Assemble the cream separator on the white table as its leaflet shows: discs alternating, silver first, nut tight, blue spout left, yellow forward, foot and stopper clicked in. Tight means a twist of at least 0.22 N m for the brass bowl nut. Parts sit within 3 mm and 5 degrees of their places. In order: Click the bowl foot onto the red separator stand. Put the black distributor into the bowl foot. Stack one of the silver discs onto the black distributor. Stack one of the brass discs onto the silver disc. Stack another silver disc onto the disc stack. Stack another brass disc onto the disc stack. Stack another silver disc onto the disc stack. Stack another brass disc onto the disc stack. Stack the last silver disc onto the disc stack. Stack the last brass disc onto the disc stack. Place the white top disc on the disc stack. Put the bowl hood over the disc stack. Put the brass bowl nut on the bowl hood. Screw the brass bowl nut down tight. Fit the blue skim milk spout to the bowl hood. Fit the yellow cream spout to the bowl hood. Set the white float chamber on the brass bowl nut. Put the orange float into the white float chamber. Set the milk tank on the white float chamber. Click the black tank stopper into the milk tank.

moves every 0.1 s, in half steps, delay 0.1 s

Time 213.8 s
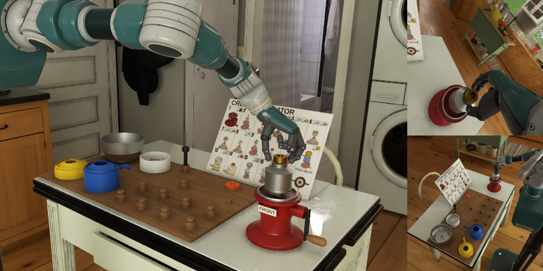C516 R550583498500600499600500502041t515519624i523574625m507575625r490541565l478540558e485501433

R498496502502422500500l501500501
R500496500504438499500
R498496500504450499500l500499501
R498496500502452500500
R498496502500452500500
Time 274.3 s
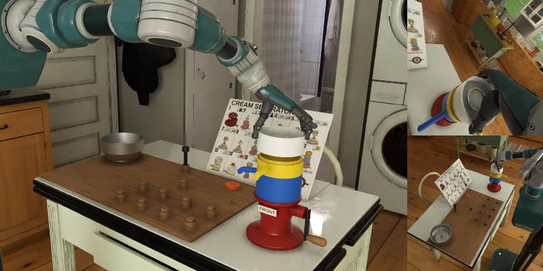C516 R549570502501600500600499494096t496487618i524610618m503614618r484612615l469625583e484497432

hold
R494496501
hold
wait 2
R500508500
R502518502500500498500
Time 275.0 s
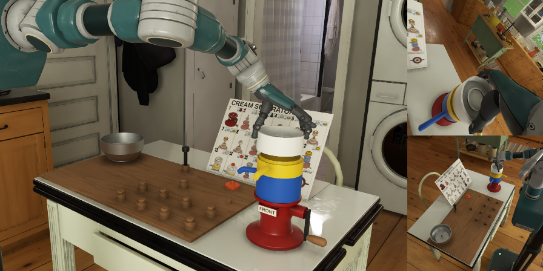C516 R549570502501600500600499494096t496487618i524610618m503614618r484612615l469625583e484497432

R500520502
R498516500500500498500
R498514498
R496512499
hold
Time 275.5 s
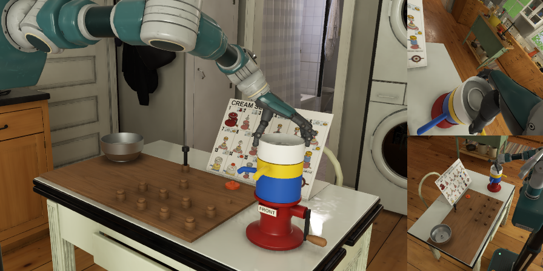C516 R550575502502600500600498494096t496487618i524610618m503614618r484612615l469625583e485499433

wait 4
Rt500510503i499496501m500496501r501495502
Rt500499500i500500501m500500501r500500501
Rt499499499i500501499m500501499r500501499
Rt497500499i500502499m500502499r500502498
Rm500501498
R498494500l500499501
R498482500t499500500l501498502
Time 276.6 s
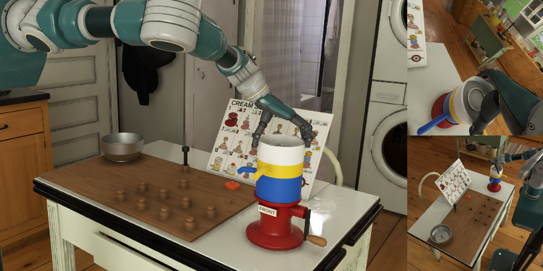C516 R549575502502600500600498494096t494485617i524612617m503616617r484614614l469625583e485499433

R496472499i500498501l501498503
R496466499t503500501i500497502m500499501r500499501l501497503
R496466501t508494499i499501501m500501501r501502501l501497504
R496470501t514491498i498506498m501503500r502504500l501496504
R496478499t514490497i498508497m501504499r502506499l501497504
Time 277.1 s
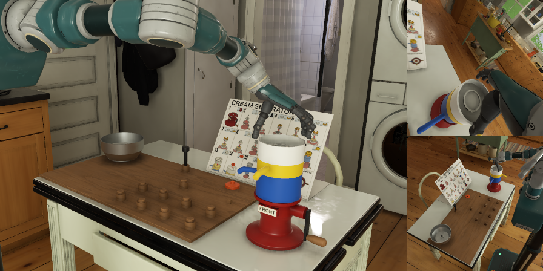C516 R550569502503600500600497494096t496484617i524610619m503616617r484615614l470621588e484497432

Rt510493498i498507497m501504499r502505498
R498496500t508496498i499505498
hold
Rt504499499
hold
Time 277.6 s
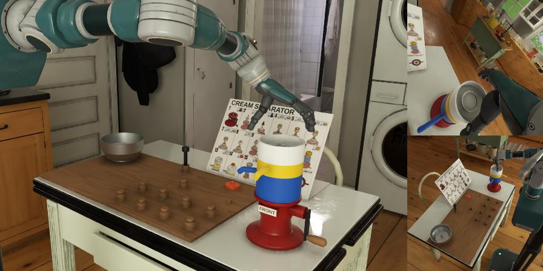C516 R550566502503600500600497494096t513474614i521620615m504621616r487621612l471618591e484497432

R496498499t501500501i500498502m500499501r500499501
Rt501504504i501494505m501496503r500482504l501492506
Rt501509507i502490508m502491507r501438494l503461515
Rt499513507i502489507m502488508r502424469l506429498
Rt501510505i501490505m501489506r502442452l507431466
Rt500506502r502477464l505460456
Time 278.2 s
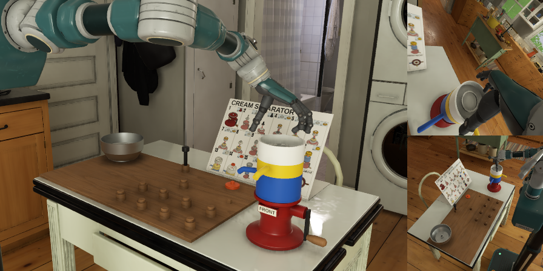C516 R549566502503600500600497494096t515481621i523612622m506613622r488563607l474578606e483497432

Ri500497501r501496481l502490471
hold
Rr500500495l501500498
Rr500500498l501500498
Rr500500498
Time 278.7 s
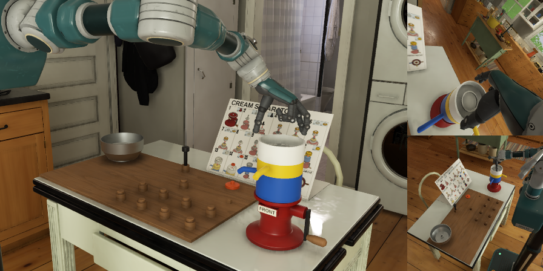C516 R549566502503600500600497494096t515488623i523606624m506607625r490540568l479538563e483497432

Rl500500498
hold
hold
Rl500501499
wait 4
R490486524500498500500t500512502i500491501m500494500
R481476550500494500500t500517502i500486501m500488500
R474484576500490502500t500517502i500485501m500487501
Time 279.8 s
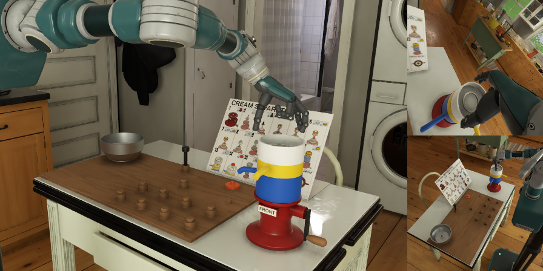C516 R548564506503600500600497495094t515493624i523600625m506603625r490540566l479539560e484498432

R470502591498488502500t500513500i500488500m500487500
R471524593498488500500t500512500i500488500m500488500
R472544589500490500500t500513500i500489500m500488500e532544561
R473558582500490500500t500513500i500488500m500488500
R474562578500490500500i500490500m500488500
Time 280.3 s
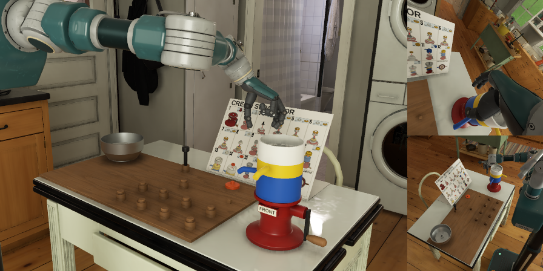C516 R541570530502600499600498506051t515515625i523580625m506583625r490540566l479539560e492509446

R475572570500492502500t500502500i500495500m500493500
R476574568502492500500t500502500i500497500m500495500
R478576565502492500500i500498500m500499500
R477578563500492500500t501513497i500493498m500494498r500500498l500500498
R479578563500492500500t500504499i500498499m500498499r500500501l501500500
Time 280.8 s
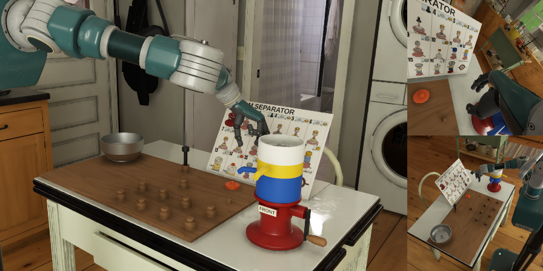C516 R535590549501600500599499514035t515522625i523571625m506573625r490540566l479539560e496522462

R479580561500492500500t500498500i500501500m500499500r500500501
R479580561500492500500t499494501l500500501
R479582559500494500500e488544563
R480576557502494500500
R483568552502494498500
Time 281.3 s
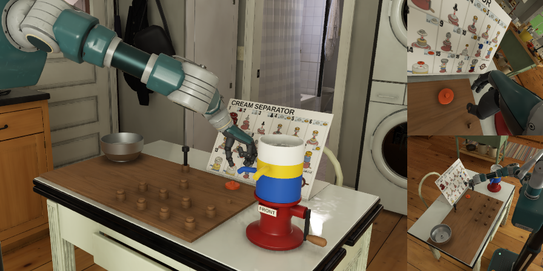C516 R530612566500600499598501521033t515523624i523571625m506571625r490540566l478539560e494536480

R483556542500494498500
R486542533500496500500
R490526522502498500500
R494514513
hold
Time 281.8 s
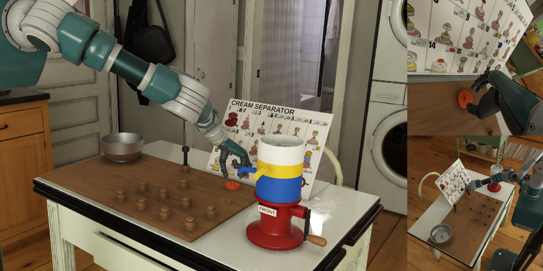C516 R527625576500600500597500525033t515523624i523571625m506571625r490540566l478539560e490544492

R498500500500498500500
hold
hold
hold
R496512499t500505500i500496500m500496500
R494526499
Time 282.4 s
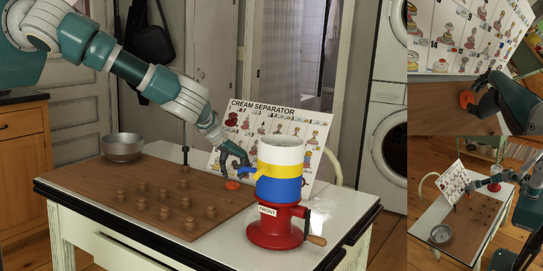C516 R527625576500600500597500526033t515523624i523571625m506571625r490540566l478539560e489545492

R494526501m500496500
R498518500t500504500i500496500m500496500
R498510498i500496500m500496500
Rt500503500i500496500m500496500
R496502499t500504500i500496500m501496500
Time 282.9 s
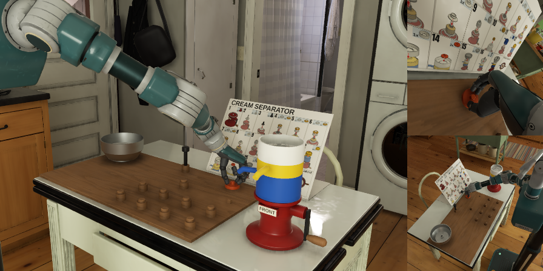C516 R527630577500600500597500525022t515528624i523565625m506565625r490540566l478539560e487547494

Ri500495500m501496500
Rt500504500i500495500m500496500
Rt500504500i500495500m500496500
Rt500504500i500494500m500496500
Rt500501499i500499499m500501500
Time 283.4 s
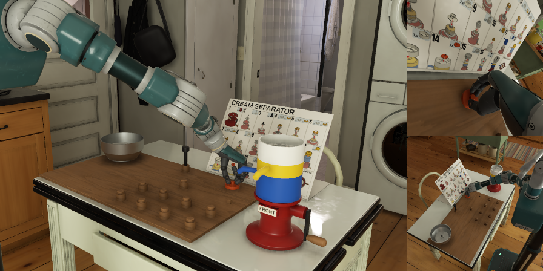C516 R527630577500600500597500525012t515532624i524561626m506559625r490540566l478539560e487547494

Rt500505498i499498498m500499499r500500499l501500499
Rt501509497i499496498m499498498r500500497l501500497
Rt501511497m500496498
Rr500500497
Ri500497499m500497499r500500497l501501497
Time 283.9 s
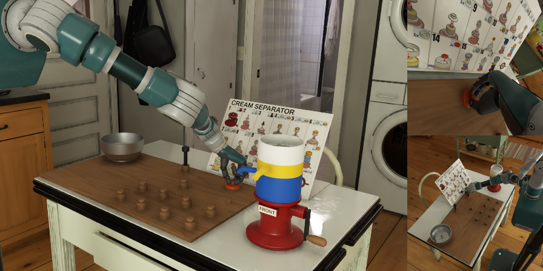C516 R527630577500600500597500526007t515535623i523558624m506558624r490540564l479539558e487547494

Ri499496499
Rm499496499r500500497
Rr500500497l500500498
hold
Rt501509497r500501497l500500498
hold
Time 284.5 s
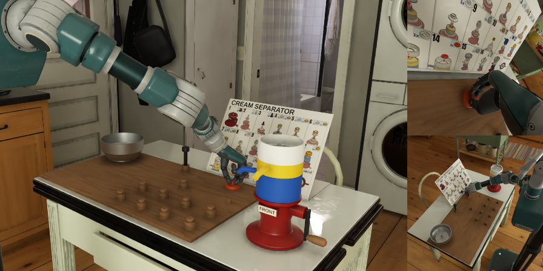C516 R527630577500600500597500526006t515536624i523557625m506557624r490540559l479540553e487547494

hold
R497474496r500501499l500501499
R497442494e521470482
R501412486500502500500
R503400473500504500500t500509498i500495499r499501499l500501499
R507396462500504500500
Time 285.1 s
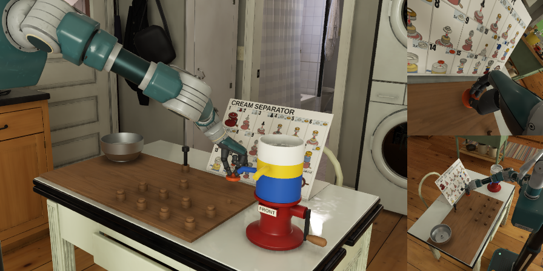C516 R527620575500600500597500525006t515536623i523557625m506557624r490541557l478541551e491542490

R510398455500504500500
R513400449500506500500t500510497i499495498m500495498r500501500e518446446
R516404442498508500500
R516410434498508500500
R515414430500508500500
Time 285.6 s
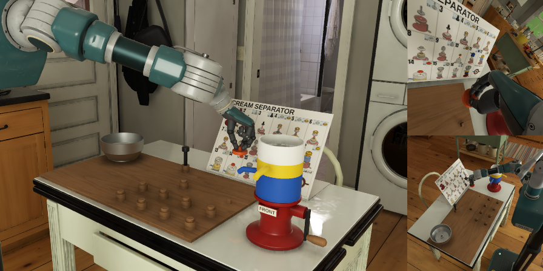C516 R530595564501600500598499520005t514536624i524556625m506557625r490542556l478542551e496528474

R516418426500508500500
R518420423500508500500
R522426421500510500500
R521432417498510500500
R522438412498510500500
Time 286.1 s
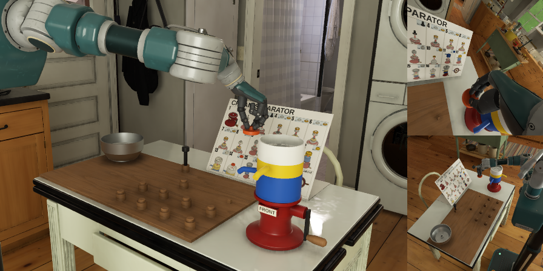C516 R537572542501600500599499511005t514536624i524556625m506557625r490543556l478542551e495515456

R523444408500510500500
R524456402500512500500
R524470400500512500500
R524492402500512500500
R524512410500510500500
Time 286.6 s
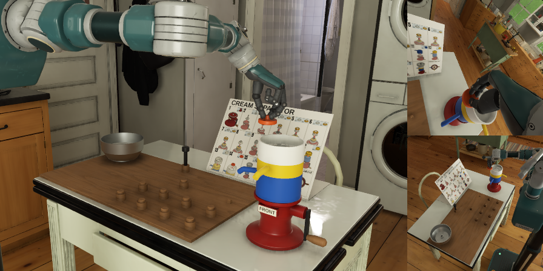C516 R545559516501600500600499501005t514536624i524556625m506557625r490543556l478542551e488502437

R519526429500508500500
R511532451500506498500e487490484
R505528473e492500489
R502518487t502510497i499495498
R499508494
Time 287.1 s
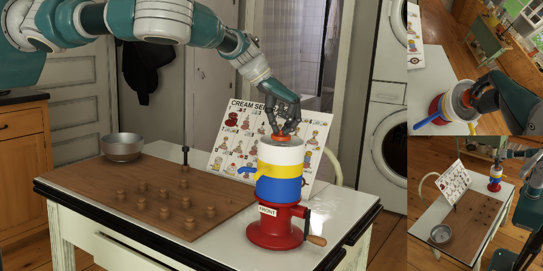C516 R550565499501600500600499494005t514536624i524556625m506557625r490543556l478542551e482496430

hold
hold
hold
hold
R496512503
R496522503502502500500
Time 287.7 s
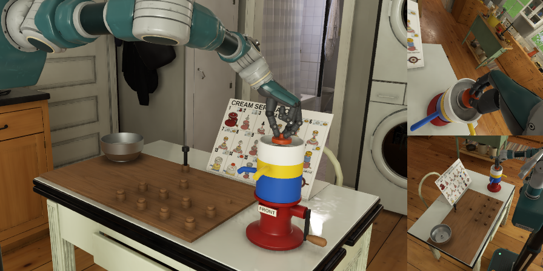C516 R550567498501600500600499494005t515536624i524556625m506557625r490543556l478542551e482496430

R496524503
R496516503
R496508501
hold
hold
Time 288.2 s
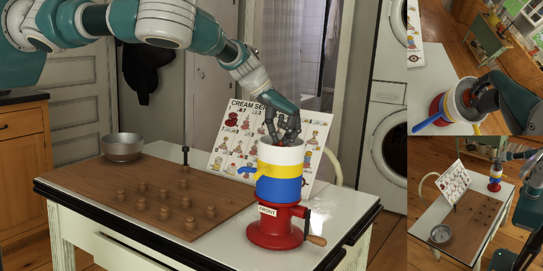C516 R550572499501600500600499494005t515536624i524556625m506557625r490543556l478542551e483497431

hold
hold
R498498500500498500500t501505498i499497499m500498499
Rt499500500i500499500m500499500
Rt500499500i500501500m500501500
R496494499t500499500i500502500m500502500
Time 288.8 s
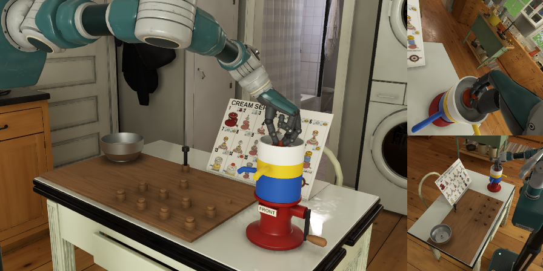C516 R550572499501600500600499495007t515535624i524556625m506557625r490543556l478542551e483497431

R494474501t500498500i500503500m500503500
R487454508t500497500i500503500m500503500
R469454530500494500500t500492500i500509500m500509500r500499502l500499503
R451466554500488500500t500487500i500514500m500514500r500498506
R438482573500484500500t500483500i500518500m500517500r500499505l501498506
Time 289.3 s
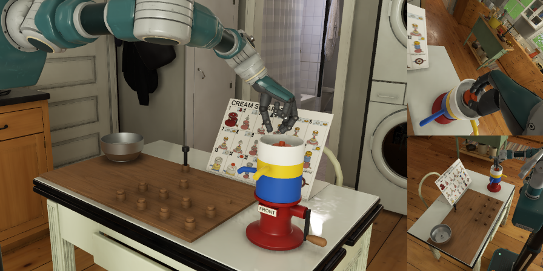C516 R547565502501600501600499496015t514531624i524561625m506562625r490543556l478542551e482496430

R432496580500482500500t500481500i500519500m500518500r500499503l500499504
R430506580500482500500i500514500r500500502l500500503
R427512579500482500500r500500502l500500502
R428516581498482500500r500500503
R428518581498482502500
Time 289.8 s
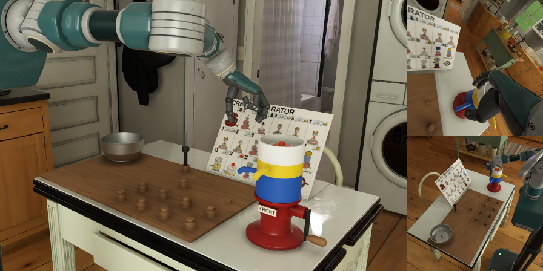C516 R527564525502600501599498514061t514509624i524585625m506585625r490541563l478540557e487502437

R429520578500482502500r500500502l501500501
R429520578500482500500
R429522578500482500500r500499501e522542565
R429524578500482500500r500499501l500499501e519540570
R429524578500482500500e516542572
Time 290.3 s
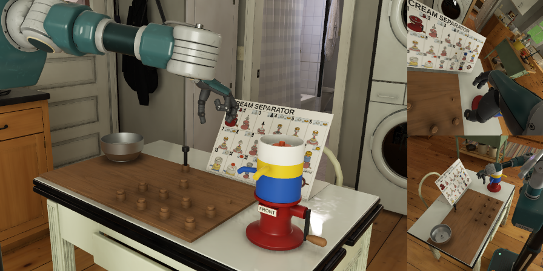C516 R510569544501600500596499529062t514508624i524586625m506585625r490541565l479540559e495514453

R429524578500482500500e511544577
R431524578500484500500e507544578
R431526576500484500500e501542579
R429528577500482500500e495540580
R429528577500482500500e491538579
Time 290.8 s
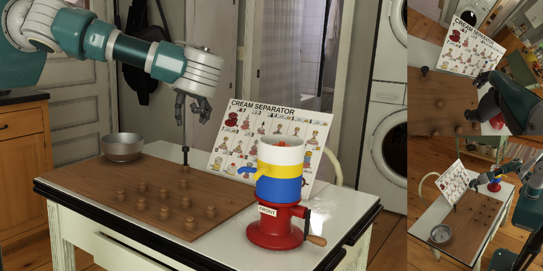C516 R490577568501600500589499546062t514508624i524586625m506585625r490540566l478539560e497527475

R429528577500482502500e486536578
R431528578500482502500e482532579
R431528578500482500500
R431528576500484500500
R431528576500484500500
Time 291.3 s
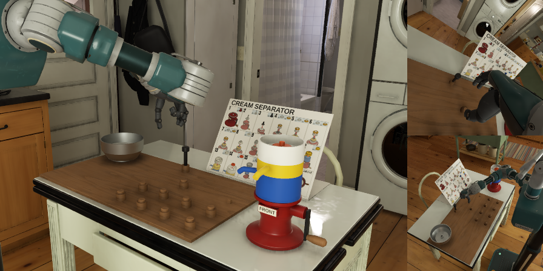C516 R473584587500600500581500559062t514508624i524586625m506585625r490540566l478539560e493536498

R431530576502482500500e465520574
R431530576502482500500e463516572
R431530576500482500500e458516569
R431530576500484500500e452516568
R433530576502484500500e449514567
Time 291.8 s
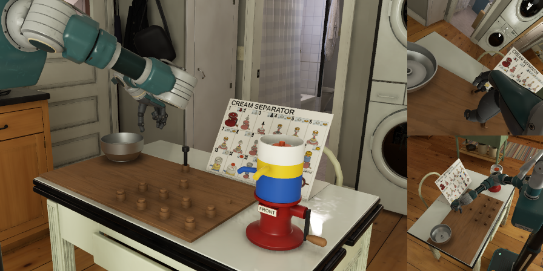C516 R452593610500600499569500573062t514508624i524586625m506585625r490540566l478539560e482542519

R433530576502482500500e447512563
R433530576502482502500e440510562
R431532574502484502500e436506561
R431534574500484500500
R436532571500484500500
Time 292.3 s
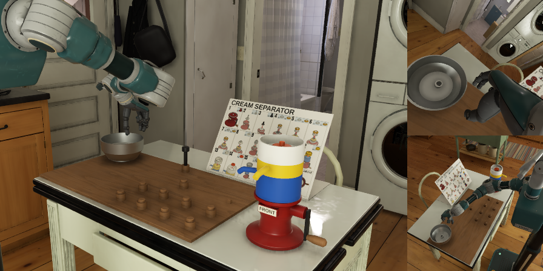C516 R434602631500600499556500583062t514508624i524586625m506585625r490540566l478539560e466545537

R441530566502484502500
R451524552502488502500
R461518540502490500500
R474512525
R487508515502496500500
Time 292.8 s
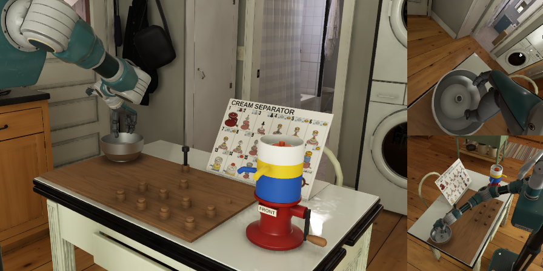C516 R420608647500600499546500589062t514508624i524586625m506585625r490540566l478539560e448545549

R495504505
hold
hold
hold
hold
hold
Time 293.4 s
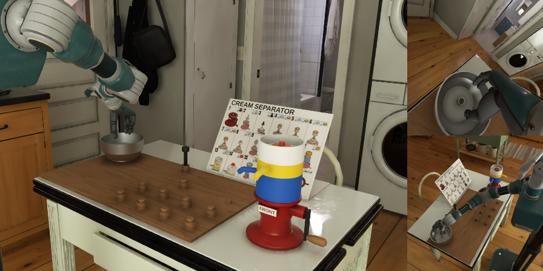C516 R419609648500600500545500589062t514508624i524586625m506585625r490540566l478539560e445545551

hold
R499500496
hold
R500500498
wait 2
R500522498t501503500i500496500m501498500
R500546498t501509500i500490500m501492500e480510502
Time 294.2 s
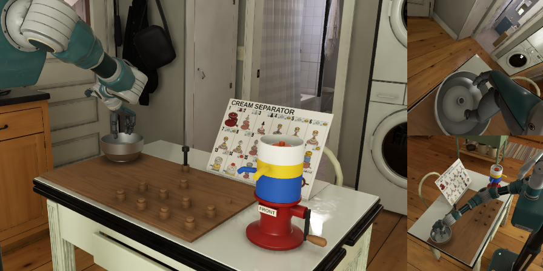C516 R419610648500600500545500589062t514508624i524586625m506585625r490540566l478539560e445546551

R497558496t500513500i500487500m500488500e474512503
R498558498t500512500i500488500m500488500
R499556496t500510500i500489500m500489500
R499548496t500509500i500489500m500489500
R499536496t500509500i500489500m500489500
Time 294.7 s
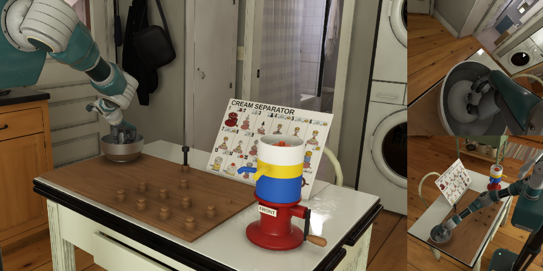C516 R420625648500600500545500589031t515523624i524568625m506569625r490540566l478539560e438549551

R498522498t500510500i500496500m500496500
R498512498t500504500i500502500m500501500
Rt501508497i499496498m500496498r500500499l501500499
Rt502518494i498489497m499490496r500500497l501500497
R500504498t503526490i497484495m499485494
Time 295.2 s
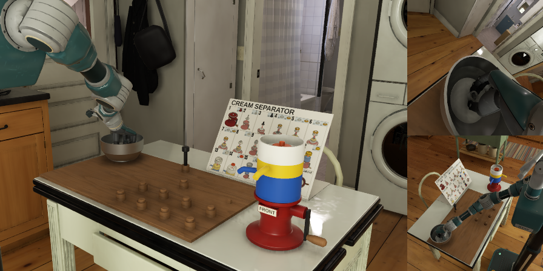C516 R419629648500600500545500590019t515529624i524564625m506564625r490540566l479539559e434551551

Rm499487495r500500497
Rt503527490m500488495r500500497l501500497
hold
Rr500500497
Rr500500497l500500498
hold
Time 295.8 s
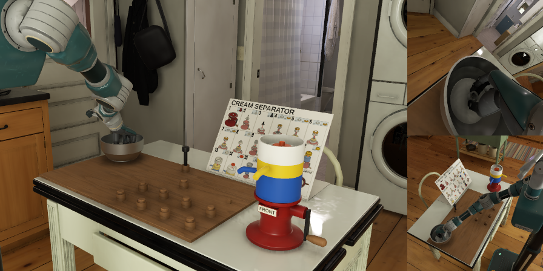C516 R419629648500600500545500590017t515530624i523562625m506562625r490540561l479539554e434551551

hold
Rt502526490r500501498l500501499
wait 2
R506480491500502500500r499501499l500501499
R515456481498504500500
R532434465500508500500
